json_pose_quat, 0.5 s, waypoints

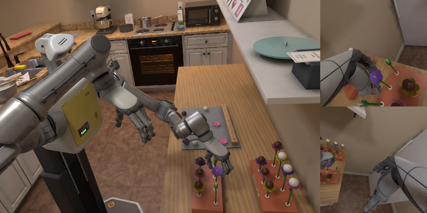R 464 -200 1348, 0 0 -100, 95 -32 0, 104, tips 9 -10 133, 25 112 135, 7 113 135, -11 113 131. L 692 21 983, 0 0 -100, -93 38 0, 45, tips 13 -19 134, 26 -80 135, 7 -81 135, -11 -45 64. Base. Camera 754 -713 1776, -31 79 -53, 95 30 -11
{"right": {"position": [0.464, -0.200, 1.348], "rotation": [0.001, 0.813, 0.582, 0.001], "gripper": 0.104, "thumb": [0.009, -0.010, 0.133], "index": [0.025, 0.112, 0.135], "middle": [0.007, 0.113, 0.135], "ring": [-0.011, 0.113, 0.131]}, "left": {"position": [0.692, 0.021, 0.983], "rotation": [0.000, 0.558, -0.830, 0.000], "gripper": 0.045, "thumb": [0.013, -0.019, 0.134], "index": [0.026, -0.080, 0.135], "middle": [0.007, -0.081, 0.135], "ring": [-0.011, -0.045, 0.064]}, "base": [0.000, 0.000, 0.000]}

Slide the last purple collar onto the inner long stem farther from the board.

{"right": {"position": [0.464, -0.199, 1.348], "rotation": [-0.001, 0.811, 0.585, 0.002]}, "left": {"position": [0.692, 0.019, 0.982], "rotation": [-0.001, 0.561, -0.828, -0.001], "gripper": 0.030, "thumb": [0.011, -0.024, 0.133], "index": [0.026, -0.078, 0.135], "middle": [0.007, -0.079, 0.135], "ring": [-0.011, -0.044, 0.065]}}
